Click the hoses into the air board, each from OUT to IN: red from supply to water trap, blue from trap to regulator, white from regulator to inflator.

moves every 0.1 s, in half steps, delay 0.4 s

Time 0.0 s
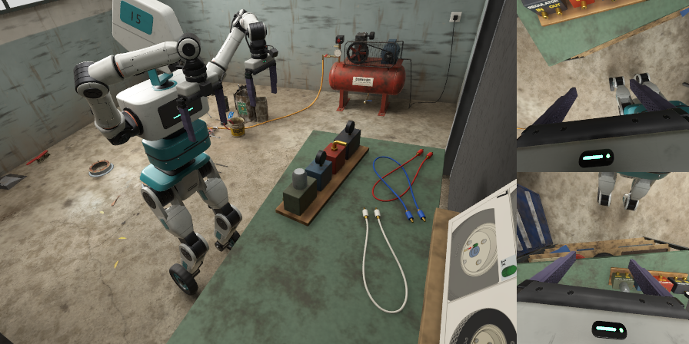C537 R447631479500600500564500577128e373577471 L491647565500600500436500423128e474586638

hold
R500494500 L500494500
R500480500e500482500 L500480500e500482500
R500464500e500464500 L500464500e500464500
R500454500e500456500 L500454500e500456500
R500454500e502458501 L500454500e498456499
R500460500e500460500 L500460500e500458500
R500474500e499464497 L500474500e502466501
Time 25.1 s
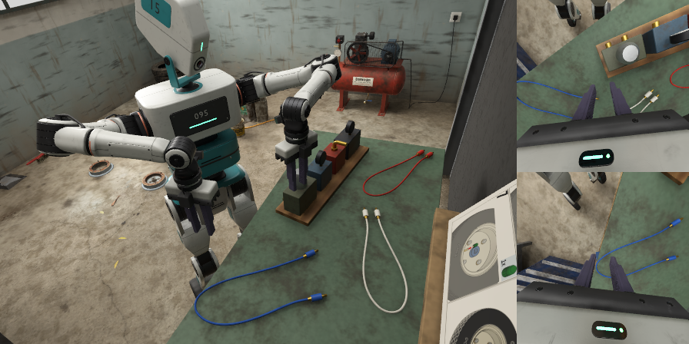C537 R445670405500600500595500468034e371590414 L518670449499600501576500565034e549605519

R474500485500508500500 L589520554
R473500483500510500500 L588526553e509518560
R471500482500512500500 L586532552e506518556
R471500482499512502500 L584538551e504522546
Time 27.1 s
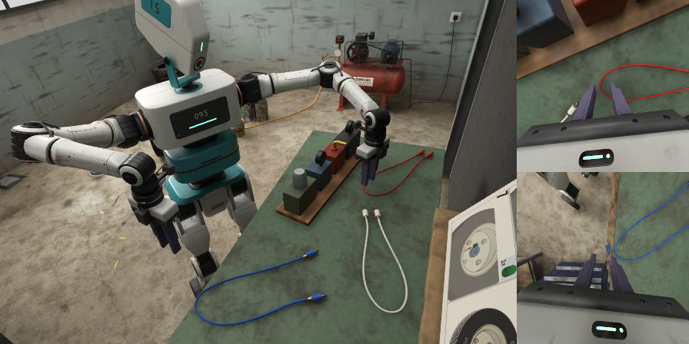C537 R424670393500600500585500447034e353593416 L582704486498600503576500565034e556623553

L503546484
L501542489
L500534496
L501526498
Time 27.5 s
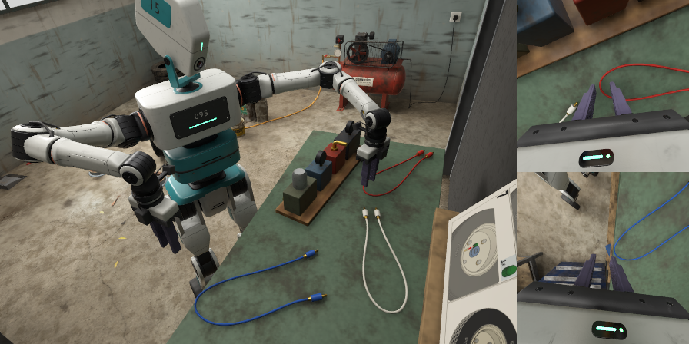C537 R424670393500600500585500447034e354593416 L582707485497600503575500566034e556624550

L503516499
L500506500
L500502500
hold
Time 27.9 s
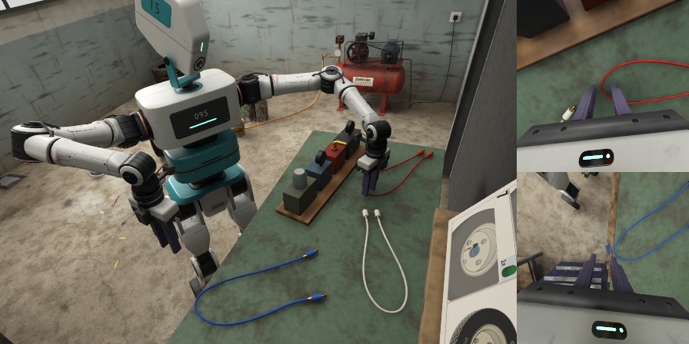C537 R424670393500600500585500447034e354593416 L583715483497600503575500566034e556627547

L500502500500500500466
hold
hold
hold
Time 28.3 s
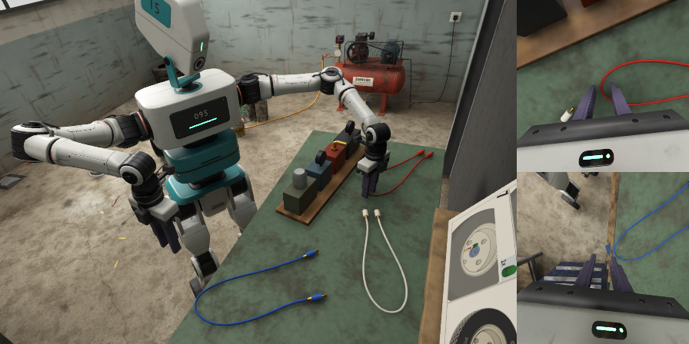C537 R424670393500600500585500447034e354593416 L583716483498600503575500566034e556627547

hold
hold
L502498501
Re500498500 L503476504e499486506
L505448503499500497500e499476511
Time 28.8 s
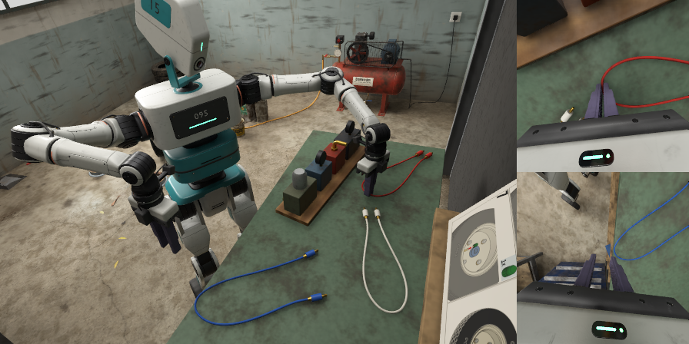C537 R424670393500600500585500447034e354593416 L583716483498600503576500566005e556627547

L507422503
L508408506500500496500
L510400507498502495500
L510398507498502495500
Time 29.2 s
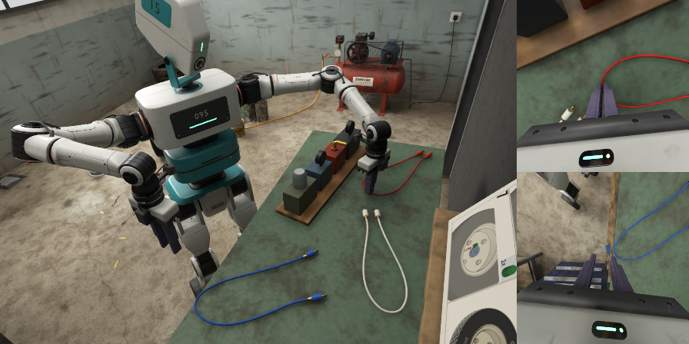C537 R424670393500600500585500447034e354593416 L584711483499600502575500566005e556624548

L509398504496502494500
L508400502496504494500
L507400499495504493500
L504398495495504491500e496466498
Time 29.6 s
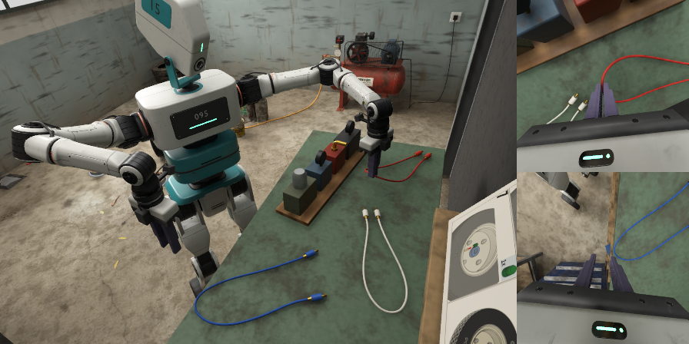C537 R424670393500600500585500447034e354593416 L586689484502600501576498565005e556619554

L502398492495504491500
L498400486495504491500
L496402480492506489500
L492402476491510487500
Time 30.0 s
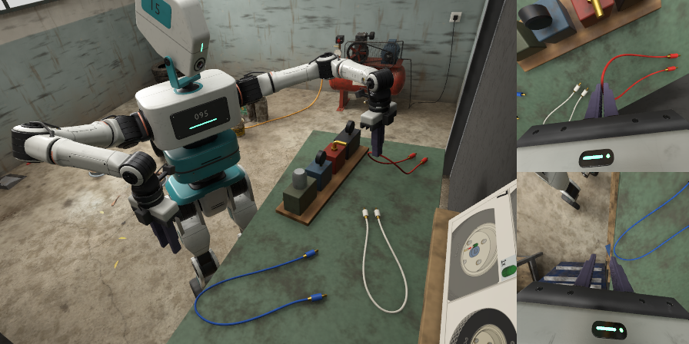C537 R424670393500600500585500447034e354593416 L587667484508600496578496563005e555613556

L487402472489514481500
L485404466489516481500
L480408459489516481500
L476414453491518482500e488458474
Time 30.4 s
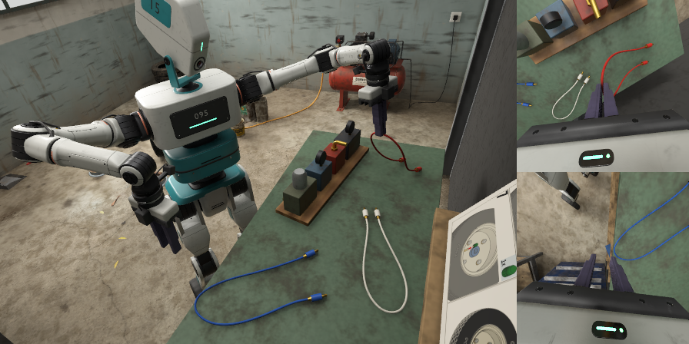C537 R424670393500600500585500447034e354593416 L586645480516598490580493559005e554607553

L469424445494518484500
L461432437497518488500
L454444429499518493500
L448456424499518497500
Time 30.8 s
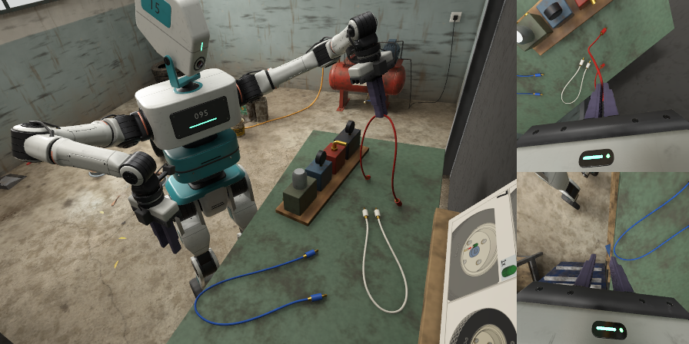C537 R424670393500600500585500447034e354593416 L582625472528594480586485549005e552599549

L442470421498520499500
L441480419498522499500
L440492418497522501500
L439498420496522500500
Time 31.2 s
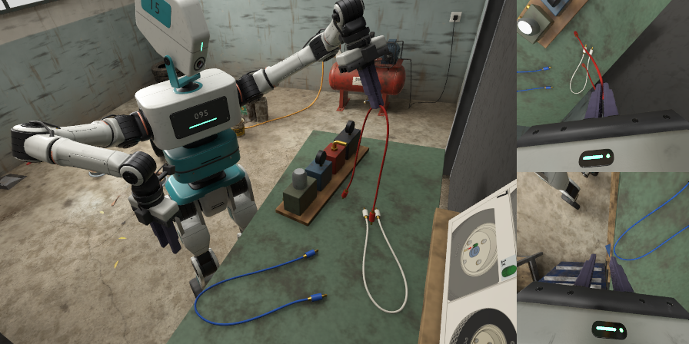C537 R424670393500600500585500447034e354593416 L572612457530592475591481537005e547590537

L443500424493520501500
L448502433495520502500e481492462
L458502444495518502500
L467500458496514500500
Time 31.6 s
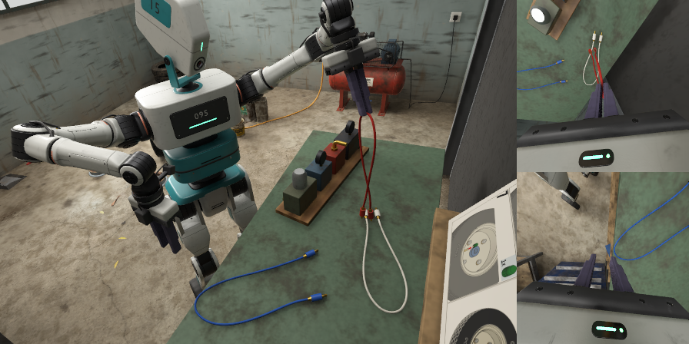C537 R424670392500600500585500447034e354593416 L559609439525592469596481522005e542587524

L483500476
hold
L500500500
hold
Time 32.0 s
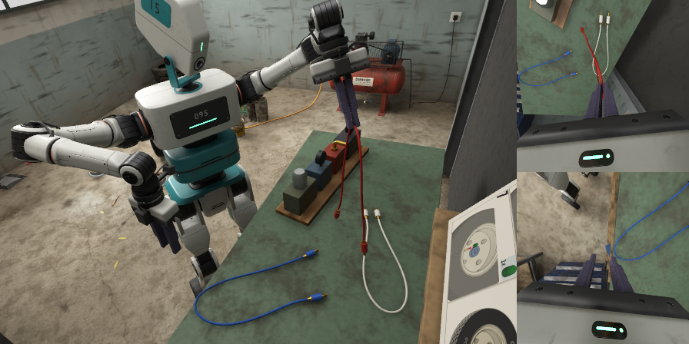C537 R424670393500600500585500447034e354593416 L549610426520591463598482510005e539586516

hold
hold
hold
hold
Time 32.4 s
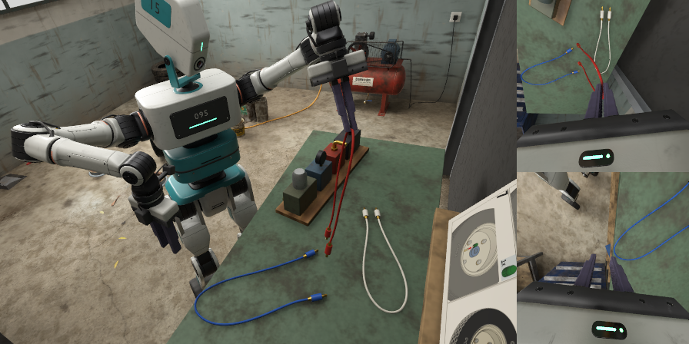C537 R424670393500600500585500447034e354593416 L548610425520591463598482509005e538586516

L476514495501502503500
L451530492502502505500
L433544488504500506500
L423552485505500509500
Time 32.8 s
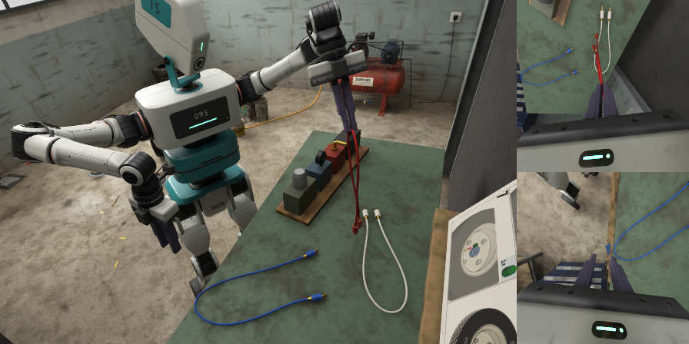C537 R424670393500600500585500447034e354593416 L548610425520591463598482509005e539586516

L417558483505502509500
L418560485505502507500
L420562491507502508500
L420564491507502508500
